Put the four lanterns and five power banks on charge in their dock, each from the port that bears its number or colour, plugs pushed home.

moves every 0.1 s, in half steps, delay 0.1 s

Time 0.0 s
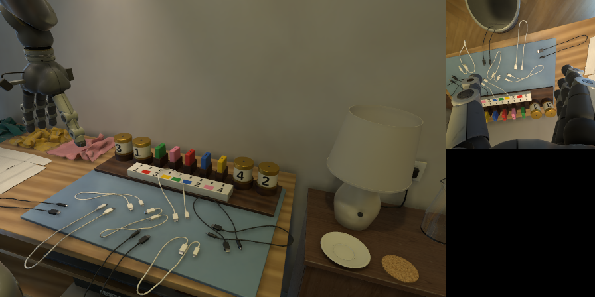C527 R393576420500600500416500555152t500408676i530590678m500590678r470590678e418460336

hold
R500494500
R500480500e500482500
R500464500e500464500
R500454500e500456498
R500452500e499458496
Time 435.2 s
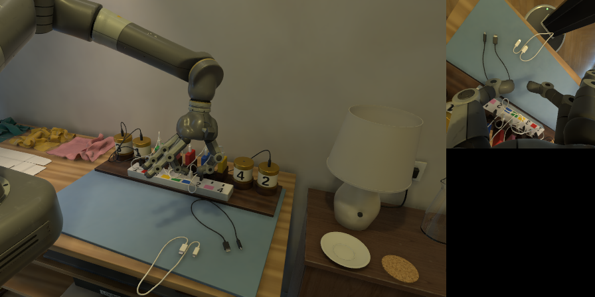C527 R481606415490596475405483473022t500476658i530623658m500522660r470624657e399501411

R488558443470542495500
R491576460469540492500
R496590475471538491500
R499596486475532491500
R499592492481524493500e527582511
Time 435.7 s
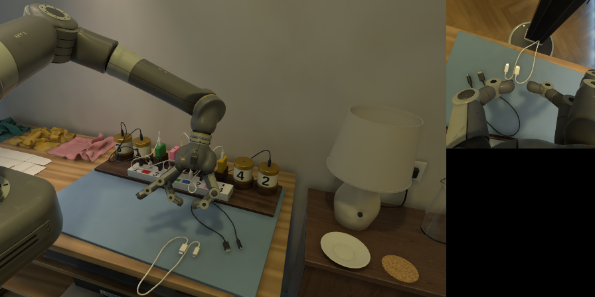C527 R479626402482587454402488515022t500476658i530623658m500522660r470624657e404517416

R499578496491512494500e517562505
R497560495498504498500e512538502
R498536498
R500520498
R500510498
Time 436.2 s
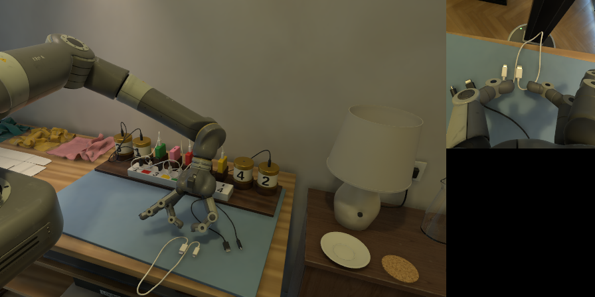C527 R478643401481584450403492524022t500476658i530623658m500522660r470624657e409532418

R500502500
hold
hold
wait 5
R496512499500502500500
R492526499
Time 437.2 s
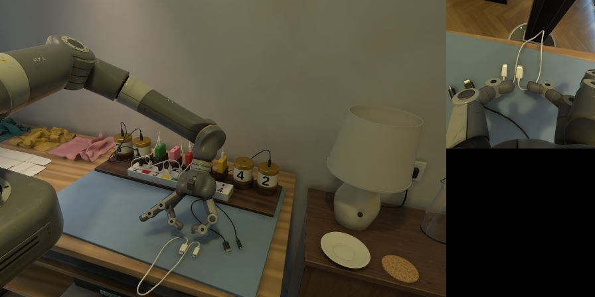C527 R478643401481585450403492524022t500476658i530623658m500522660r470624657e410532418

R490532498500504500500
R490532498500506500500
R494526499
R496520499
R498516500
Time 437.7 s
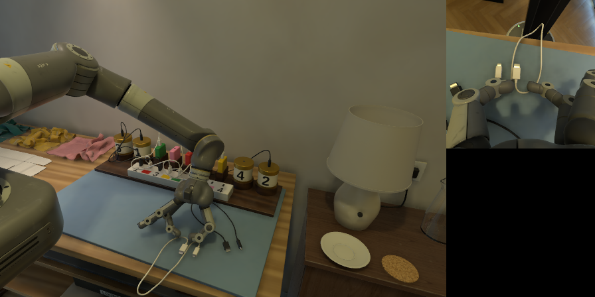C527 R476651401479584451404493528022t500476658i530623658m500522660r470624657e411537418

R500512500
R502506498
R504504499
R505504497
R505504495
